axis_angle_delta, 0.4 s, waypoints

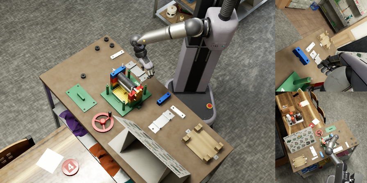R 302 -435 175, 6 -4 -100, 76 65 1, 46, tips 13 10 105, 18 68 106, 3 68 106, -11 69 102. Base. Camera 1378 -622 1646, -54 7 -84, 4 100 6

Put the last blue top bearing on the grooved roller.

position: 7.3 10.7 -11.3; rotation: -0.27 0.72 0.64 1.3; gripper: 4.6; thumb: 0.0 0.0 0.0; index: 0.0 -0.1 0.1; middle: 0.0 -0.1 0.0; ring: 0.0 0.0 0.0
base: 0.0 0.0 0.0
